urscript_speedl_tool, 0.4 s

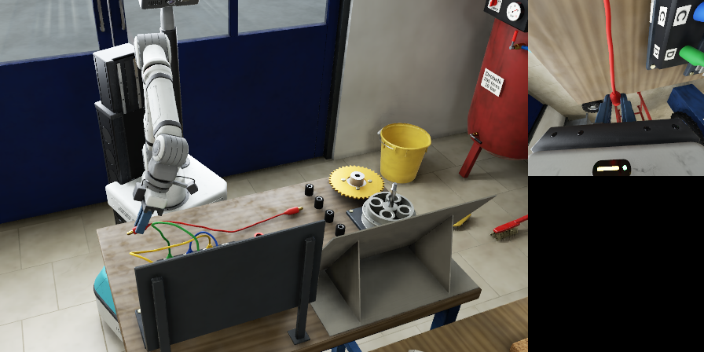R -286 941 1066, -38 90 -20, 29 -9 -95, 15. Base. Camera 1030, 2 59 81, 100 -3 0

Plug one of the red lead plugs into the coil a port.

speedl(in_tool([0.061, -0.007, -0.120, -0.02, 0.67, 0.29]), a=5)
rq_move(254)
set_base([0.000, 0.000, 0.000])
